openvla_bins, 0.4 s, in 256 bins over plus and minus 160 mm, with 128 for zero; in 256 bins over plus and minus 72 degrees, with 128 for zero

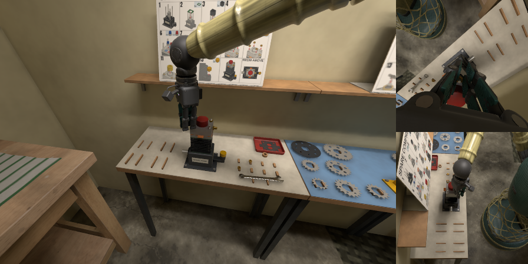R -37 -30 551, -1 82 58, -41 -53 74, 13. Camera 509, 0 -82 -57

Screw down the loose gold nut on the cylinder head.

127 126 131 128 148 142 1
